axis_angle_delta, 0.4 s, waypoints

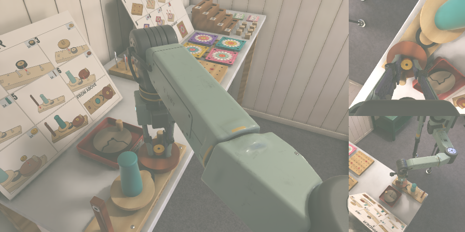R 751 -163 61, 0 0 -100, 96 27 0, 26. Camera 693 228 485, 4 -76 -64, -100 -6 1

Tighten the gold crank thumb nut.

position: 0.0 0.0 0.1; rotation: 0.00 0.00 -1.00 53.8; gripper: 1.7
